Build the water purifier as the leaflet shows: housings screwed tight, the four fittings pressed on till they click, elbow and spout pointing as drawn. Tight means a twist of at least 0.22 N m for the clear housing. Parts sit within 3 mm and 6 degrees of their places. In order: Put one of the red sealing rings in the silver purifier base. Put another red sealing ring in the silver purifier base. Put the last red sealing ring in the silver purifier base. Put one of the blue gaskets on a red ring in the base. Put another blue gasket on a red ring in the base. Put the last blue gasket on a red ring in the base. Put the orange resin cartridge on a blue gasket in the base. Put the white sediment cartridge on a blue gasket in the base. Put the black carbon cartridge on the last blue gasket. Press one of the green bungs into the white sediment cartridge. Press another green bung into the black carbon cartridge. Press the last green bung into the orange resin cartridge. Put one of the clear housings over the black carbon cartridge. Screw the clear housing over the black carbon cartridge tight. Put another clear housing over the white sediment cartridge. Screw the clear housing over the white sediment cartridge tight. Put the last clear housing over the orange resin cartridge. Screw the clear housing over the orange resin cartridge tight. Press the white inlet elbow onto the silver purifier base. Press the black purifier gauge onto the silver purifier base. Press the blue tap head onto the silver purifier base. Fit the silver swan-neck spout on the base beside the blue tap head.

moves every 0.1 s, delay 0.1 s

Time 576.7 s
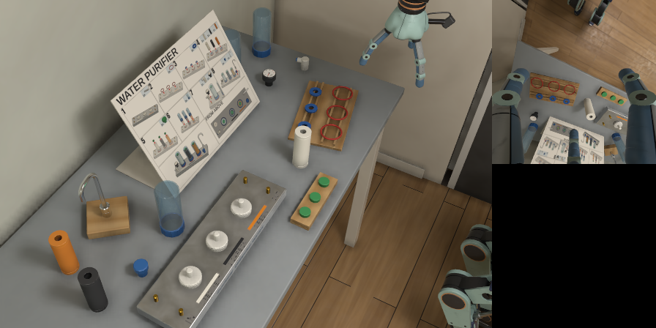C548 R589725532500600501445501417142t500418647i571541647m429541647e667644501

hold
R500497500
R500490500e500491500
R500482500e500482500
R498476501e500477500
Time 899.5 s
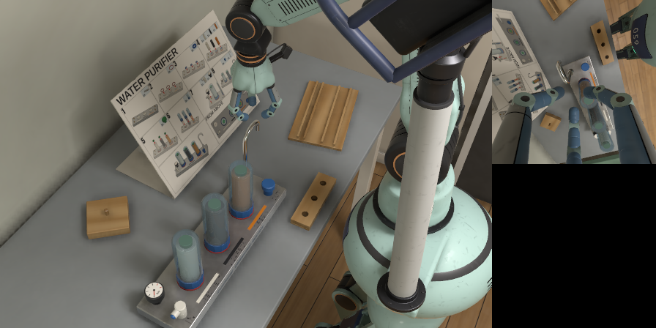C548 R504723490504600507513506401034t500475646i521513646m479512646e568617456

hold
R500500500
hold
hold
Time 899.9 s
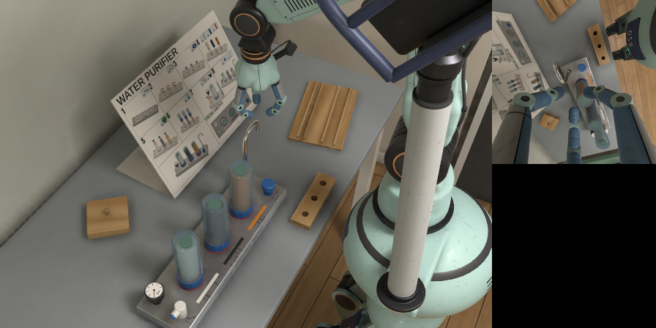C548 R505721489504600507513506401034t500475646i521513646m479512646e571616454

hold
hold
hold
hold
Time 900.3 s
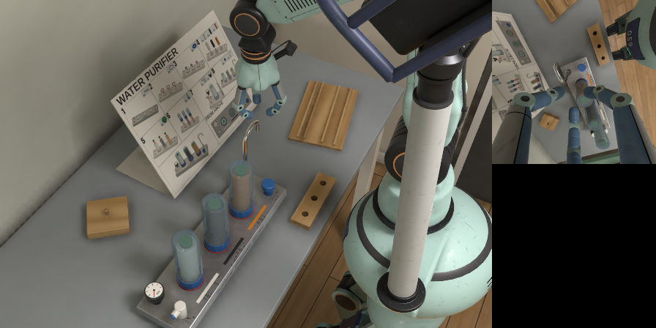C548 R505721489505600507513506401034t500475646i521513646m479512646e571616454

hold
hold
hold
hold
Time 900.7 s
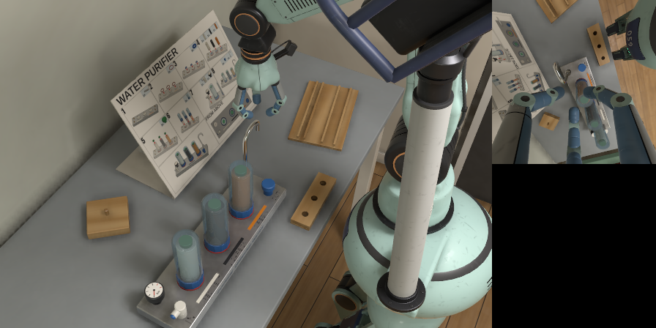C548 R505721489505600507513506401034t500475646i521513646m479512646e571616454

done
